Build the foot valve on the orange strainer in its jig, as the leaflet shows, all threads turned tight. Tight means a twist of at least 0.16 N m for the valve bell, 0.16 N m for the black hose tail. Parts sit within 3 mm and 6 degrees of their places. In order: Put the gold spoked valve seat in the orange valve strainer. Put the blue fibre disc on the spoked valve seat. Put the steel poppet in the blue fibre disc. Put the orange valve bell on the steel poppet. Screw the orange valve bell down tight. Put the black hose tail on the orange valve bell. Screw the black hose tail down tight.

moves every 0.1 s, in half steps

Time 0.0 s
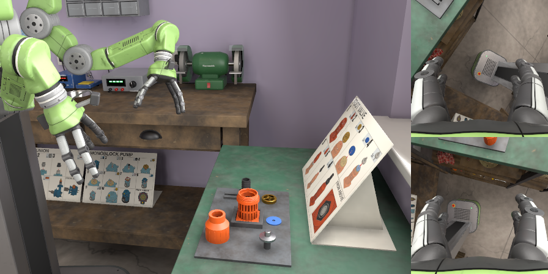C521 R434586447534592517510514401126t518426647i518574647m482574647r482426647e371560493 L460586549492588454411473464126t518574647i518426647m482426647r482574647e391550579

R498500501 L498500501
B503499499
B511497495
B523494490
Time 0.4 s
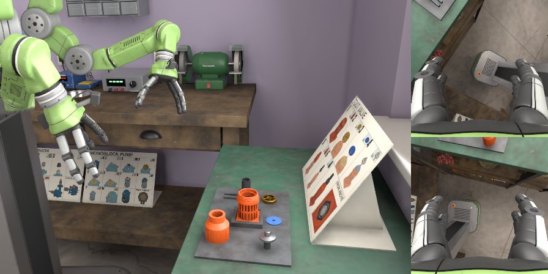C521 R434586446535592516510514401126t518426647i518574647m482574647r482426647e372560492 L461586549492588454410473465126t518574647i518426647m482426647r482574647e393550579

B533491485
B542488481
R511504496 B548486478
B552484477
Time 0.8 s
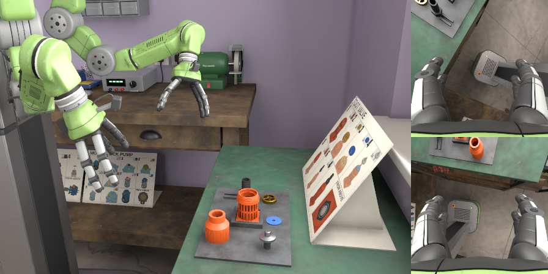C521 R450586435535593514503514401126t518426647i518574647m482574647r482426647e387560486 L484586536488588455409473470126t518574647i518426647m482426647r482574647e413550571

B554484476
B552485477
B548486478
L494496502 B543487481
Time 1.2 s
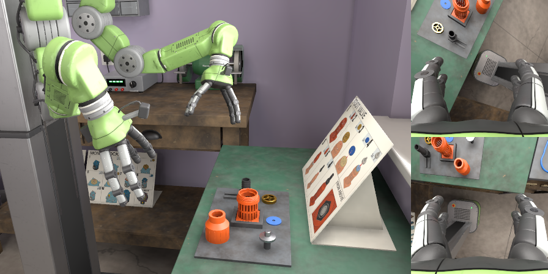C521 R465586421536593512496514401126t518426647i518574647m482574647r482426647e407560477 L506586519485588456407473477126t518574647i518426647m482426647r482574647e438550560

B535490484
B524493489
B514496494
hold
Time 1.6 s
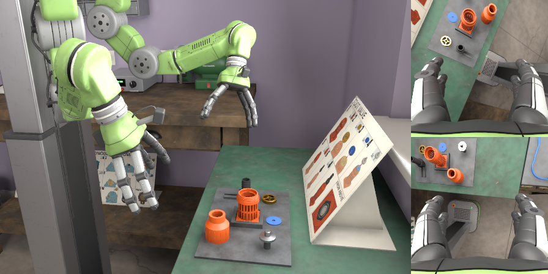C521 R471586415536593511494514401126t518426647i518574647m482574647r482426647e416559472 L515586512484589456406473479126t518574647i518426647m482426647r482574647e450550554

hold
hold
hold
hold
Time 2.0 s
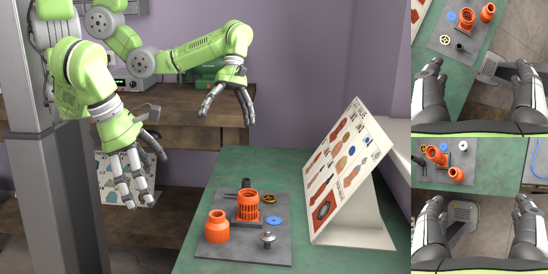C521 R470586416537592510494514401126t518426647i518574647m482574647r482426647e416559472 L514586513484588456406473479126t518574647i518426647m482426647r482574647e451550554

hold
hold
hold
hold
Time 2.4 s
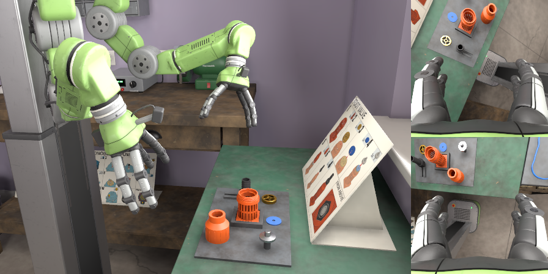C521 R471586416536593511494514401126t518426647i518574647m482574647r482426647e416560472 L515586512484588456406473479126t518574647i518426647m482426647r482574647e451550554

hold
hold
hold
hold
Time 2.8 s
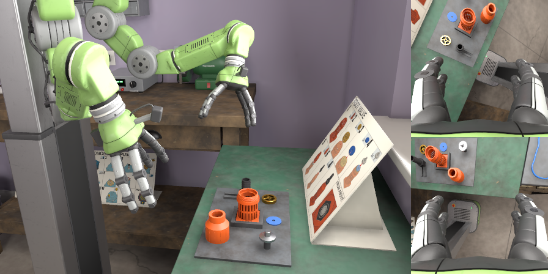C521 R471586416537592511494514401126t518426647i518574647m482574647r482426647e416560472 L514586513484588456406473479126t518574647i518426647m482426647r482574647e451550554

hold
hold
hold
hold
hold
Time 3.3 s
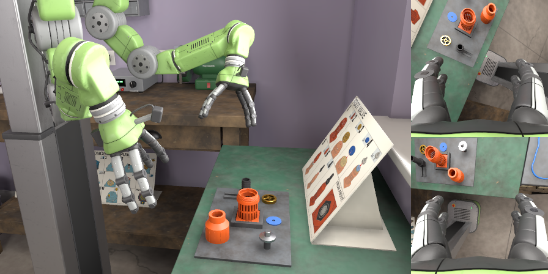C521 R471586416537592511494514401126t518426647i518574647m482574647r482426647e416560472 L514586512484588456406473479126t518574647i518426647m482426647r482574647e451550554

R519490518498458494500t500502500i500498500m500498500r500502500 L502500506
R539482538497416487500t500508500i500492500m500492500r500508500 L506500511
R548484546499406486500t500512500i500488500m500488500r500512500 L508498514
R532492531500442490500t500511500i500489500m500489500r500511500e507464480 L508498514e503500500
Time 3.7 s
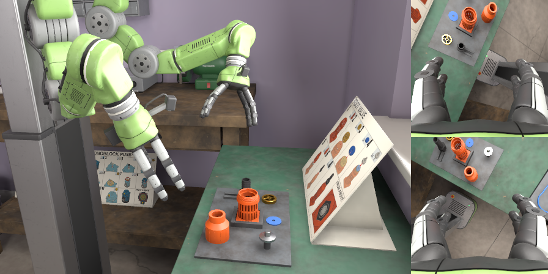C521 R478583423534590527541511410116t518434647i518566647m482566647r482434647e418555466 L515586514484588456406473479126t518574647i518426647m482426647r482574647e452549554

R510496513499480496500t500508500i500489500m500489500r500511500 L504500509
Rt500506500i500489500m500489500r500511500 L498500504
Rt500505500i500489500m500489500r500511500
Rt500505500i500489500m500489500r500511500
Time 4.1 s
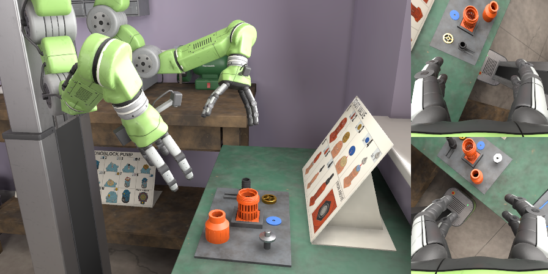C521 R479583424533590529549510414092t518444647i518552647m482552647r482448647e418553466 L516586516484588456406473479126t518574647i518426647m482426647r482574647e452549554

Rt500507499i500489496m500489496r500511496
Rt500508499i500489492m500489492r500511492
Rt500509499i500488486m500488486r500512486
Rt500509496i500495493m500495493r500505493
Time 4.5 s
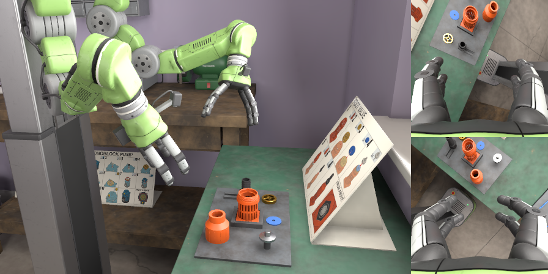C521 R479583424533590529549510414071t518451646i518539642m482539642r482461642e418553466 L516586515484588456406473479126t518574647i518426647m482426647r482574647e452549554

Rt500509492i500496493m500496493r500504493
Rt500508492i500499497m500499497r500501497
Rt500505493
Rt500504494
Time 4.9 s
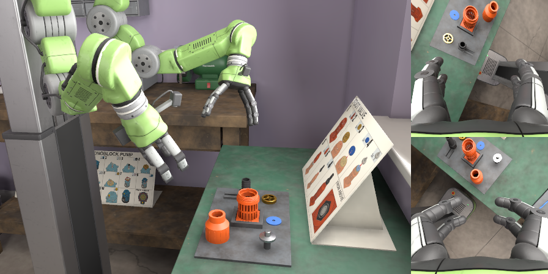C521 R479583424533590529549510414053t518464637i518533633m482533633r482467633e418553466 L516586515484588456406473479126t518574647i518426647m482426647r482574647e452549554

R507502500499492498500t500503498i500499500m500499500r500501500
R536510495486466488500t500503501i500493498m500493498r500507498 L500500507
R564516494473438478500t500499501i500501500m500501500r500499500 L503500510
R578520500464420472500t500501499i500499500m500499500r500501500 L503500510
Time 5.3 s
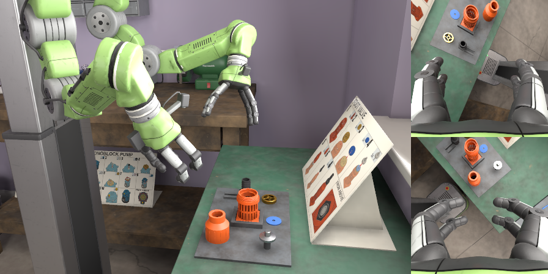C521 R487585423533590528570497428047t518467636i518530632m482530632r482470632e421555461 L516586517484588456406473479126t518574647i518426647m482426647r482574647e453549554

R580520509461412469500t500500497i500504501m500504501r500496501 L504498512
R574518521461406469500 L502498516
R566516530458406469500 L502498519
R559516538457406470500 L503498520
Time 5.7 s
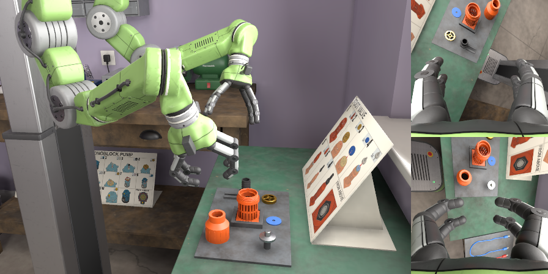C521 R504590427534591524594467494050t518467633i518533633m482533633r482467633e425558457 L518586520484588456406473479126t518574647i518426647m482426647r482574647e453548554

R553516543458406472500 L503500520
R551514547458404472500 L504500522
R548514549457404473500 L504498522
R544514554456404476500 L505500519
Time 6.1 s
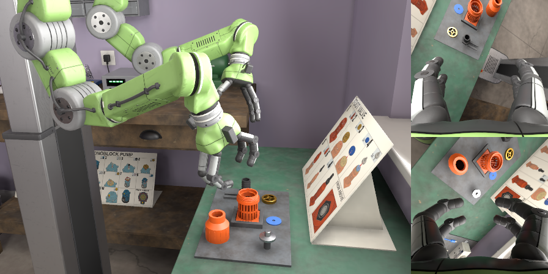C521 R515594436536591520563461567051t518467633i518534633m482534633r482466633e427558457 L519586524484588456406473479126t518574647i518426647m482426647r482574647e454547555

R541512557456406476500 L505500519
R538512559456406476500 L504498522
R535514562456404478500 L504498522
R534512564456404478500 L504498522
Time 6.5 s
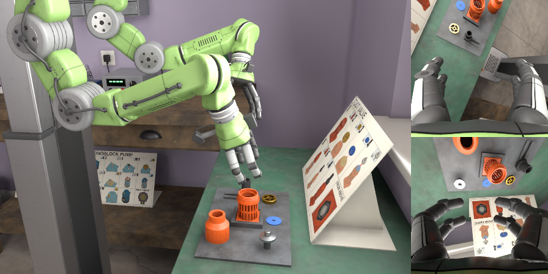C521 R525597449537591516495485599051t518467633i518534633m482534633r482466633e429559457 L520586529484588456406473479126t518574647i518426647m482426647r482574647e455546556

R533512566454404480500 L504498522
R530512565455406481500 L503500520
R530512565455406484500 L503500520
R531512564455406484500 L505498519
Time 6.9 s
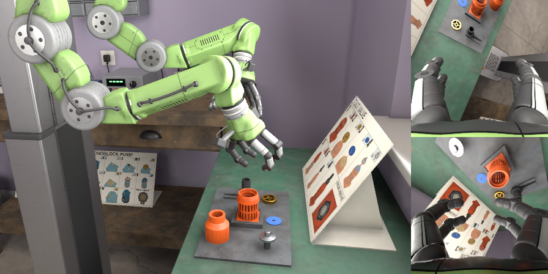C521 R532600463539591512431521569051t518467633i518534633m482534633r482466633e432558458 L522586533484588456406473479126t518574647i518426647m482426647r482574647e456545556

R530516563453406485500 L506498521
R529520561453406485500 L504500522
R527524558453406485500 L503500520
R525528556453406488500 L500498520
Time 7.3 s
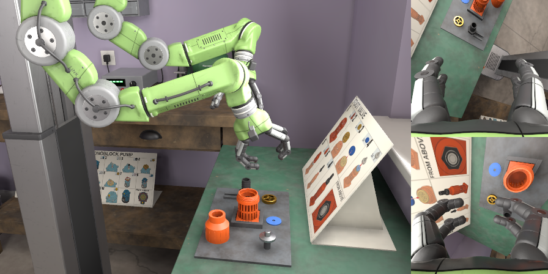C521 R540605477541591508409542496051t518467633i518534633m482534633r482466633e438558461 L523586538484588456406473479126t518574647i518426647m482426647r482574647e457544557

R525534552451406489500 L495498519
R521542547451406489500 L493500518
R518550539453406491500 L494498515
R514564532451406492500 L493498513
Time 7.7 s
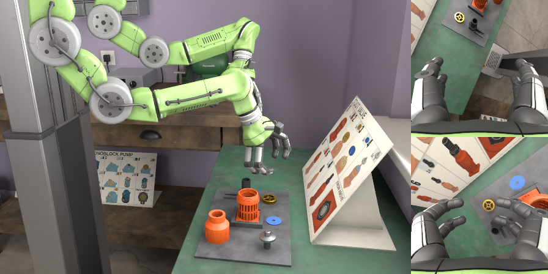C521 R545614487543590504442531424051t518467633i518534633m482534633r482466633e444557464 L523586542484588456406473479126t518574647i518426647m482426647r482574647e457542558

R509574526452410494500e510504507 L494500512e498484501
R503576513458424494500 L496498511e498482501
R500566503466442496500 L494498509e498490501
R497540500483468498500 Le500496500
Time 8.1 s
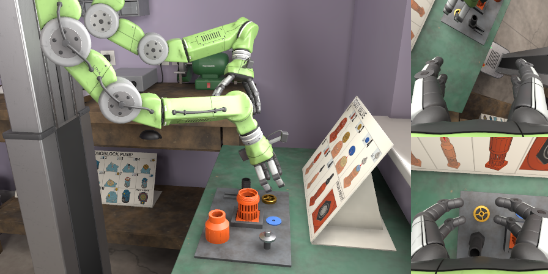C521 R547630491544590500496502400051t518467633i518534633m482534633r482466633e448558467 L522586545484588456406473479126t518574647i518426647m482426647r482574647e456540558

hold
R498500497500500500500
hold
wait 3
R496498498 L496498498
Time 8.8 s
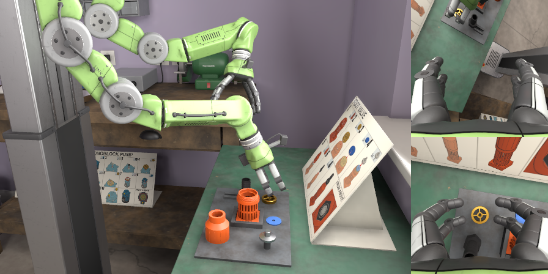C521 R547631491544590500500500400051t518467633i518534633m482534633r482466633e448558467 L522586545484588456406473479126t518574647i518426647m482426647r482574647e456539558

hold
hold
R499500498
R499516498
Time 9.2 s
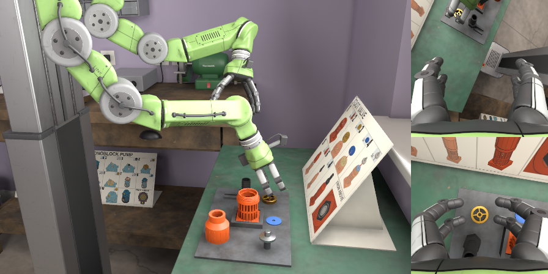C521 R547632491544590500500500400051t518467633i518534633m482534633r482466633e448558467 L521586545484588456406473479126t518574647i518426647m482426647r482574647e456539558

R499532498500500497500
R499534498
R497526500
R497514500
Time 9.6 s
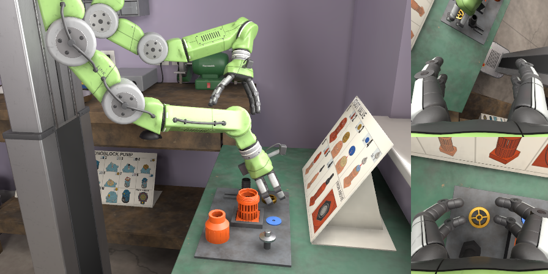C521 R547639491545589500500500400051t518467633i518534633m482534633r482466633e449559467 L522586545484588456406473479126t518574647i518426647m482426647r482574647e456539558

hold
hold
hold
Rt500503498i500497498m500497498r500503498
Rt500509498i500491498m500491498r500509498
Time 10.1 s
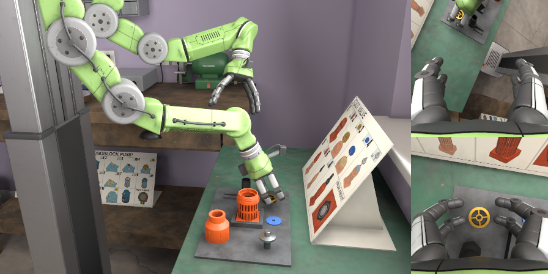C521 R547639491545589500500500400047t518469632i518532632m482532632r482468632e449559467 L522586545484588456406473479126t518574647i518426647m482426647r482574647e456539558

Rt500512498i500488498m500488498r500512498
Rt500509499i500489499m500489499r500511499
Rt500505500i500495500m500495500r500502500
Rt500499500i500500499m500498499r500502499
Rt500500499i500498498m500494497r500506497
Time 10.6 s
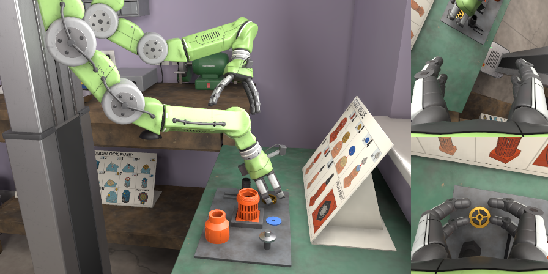C521 R547639491545589500500500400026t518479631i518522630m482525632r482474632e449559467 L521586545484588456406473479126t518574647i518426647m482426647r482574647e456539558

Rt500502498i500495497m500491496r500509496
Rt500504498i500494498r500510496
Rm500490496
Rt500501499
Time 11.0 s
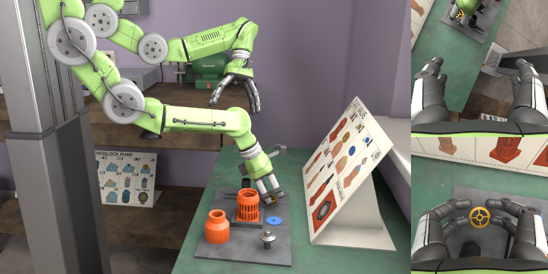C521 R547639491545589500500500400019t518482629i518517628m482525631r482474631e449559467 L522586545484588456406473479126t518574647i518426647m482426647r482574647e456539558

hold
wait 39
R500496500
R500492500
R500484500
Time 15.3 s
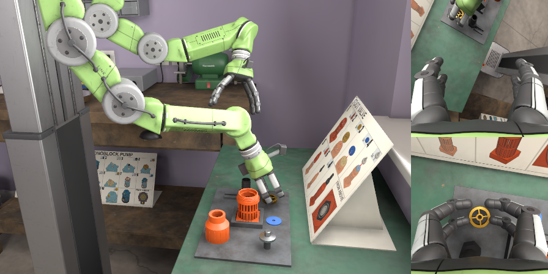C521 R547638491545589500500500400018t518482628i518516628m482525631r482474631e449559467 L522586545484588456406473479126t518574647i518426647m482426647r482574647e456539558

R497474500m500491496
R496446495500502500500t500503500i500497499m500494498r500507498
R491418489498504501500t500504500i500496499m500496499
R479402473498506501500t500498502i500504503m500504503r500496503
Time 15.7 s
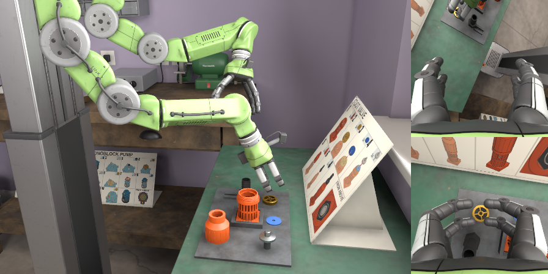C521 R546627490545589500499500400014t518484628i518514627m482514627r482486627e446558466 L522586545484588456406473479126t518574647i518426647m482426647r482574647e456539558

R464406452500508500500m500506504
R445438429500508500500t500496502i500506503
R436472413498506501500
R440498418498506501500
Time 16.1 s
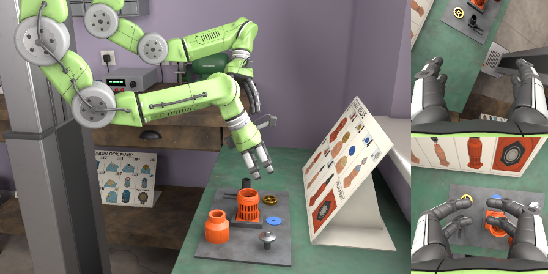C521 R536613476545589497494500400023t518480630i518519630m482520631r482480630e432559460 L521586545484588456406473479126t518574647i518426647m482426647r482574647e456539558

R450510435
R471510462498504501500
R490504487
hold
